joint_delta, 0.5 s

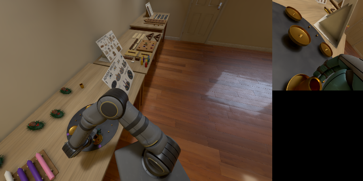R joints -30 47 39 109 108 -71 -28, 319 286 65, 0 0 -100, 77 -64 0, 40, tips 13 13 105, 18 67 106, 3 65 105. Torso joints 595. Base. Head -22 48. Camera 13 130 765, 62 -25 -74, -37 -93 0

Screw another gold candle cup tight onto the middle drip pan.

R468448562463542443413507t499496500i500503500m500505500 B500500500
